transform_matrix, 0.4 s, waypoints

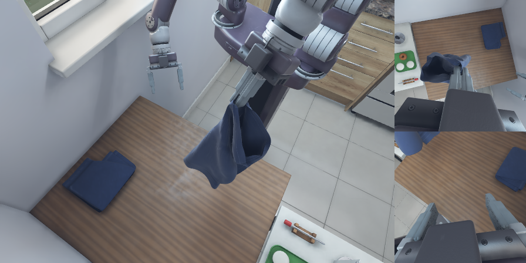R 442 -148 305, 38 54 -75, 82 -58 -1, 94. L 508 175 587, 49 -9 -87, -18 -98 1, 3. Base. Camera 790 308 957, -38 -33 -86, -69 73 3
right matrix: 0.436 0.816 0.379 0.442 0.608 -0.578 0.544 -0.148 0.663 -0.007 -0.748 0.305; gripper: 0.094
left matrix: 0.852 -0.176 0.493 0.508 -0.149 -0.984 -0.093 0.175 0.502 0.005 -0.865 0.587; gripper: 0.003
base: 0.000 0.000 0.000

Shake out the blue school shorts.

right matrix: 0.436 0.816 0.380 0.441 0.608 -0.578 0.544 -0.148 0.663 -0.006 -0.748 0.305
left matrix: 0.852 -0.175 0.494 0.508 -0.148 -0.985 -0.093 0.175 0.503 0.006 -0.865 0.587
